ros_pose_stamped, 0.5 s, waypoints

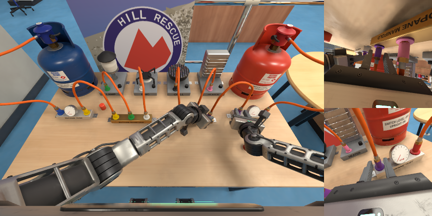R 467 -372 798, 90 -24 -37, -26 -97 0, 31. L 448 -214 799, 39 -68 -62, 86 50 0, 31. Base. Head 0 54. Camera 113 0 1323, 58 0 -81, 0 -100 0
right_pose: {position: {x: 0.4669, y: -0.3719, z: 0.7981}, orientation: {x: 0.820, y: -0.107, z: 0.557, w: 0.076}}
right_gripper: {position: 0.0311}
left_pose: {position: {x: 0.4482, y: -0.2136, z: 0.7986}, orientation: {x: 0.448, y: 0.781, z: -0.218, w: 0.377}}
left_gripper: {position: 0.0309}
base: {forward: 0.0000, left: 0.0000, turn_left: 0.000}
head: {pan: 0.001, tilt: 0.949}

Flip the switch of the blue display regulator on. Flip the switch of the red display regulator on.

right_pose: {position: {x: 0.4102, y: -0.3577, z: 0.8619}, orientation: {x: 0.814, y: -0.129, z: 0.560, w: 0.089}}
right_gripper: {position: 0.0255}
left_pose: {position: {x: 0.4009, y: -0.1664, z: 0.8377}, orientation: {x: 0.534, y: 0.711, z: -0.187, w: 0.418}}
base: {forward: 0.0001, left: 0.0000, turn_left: 0.000}
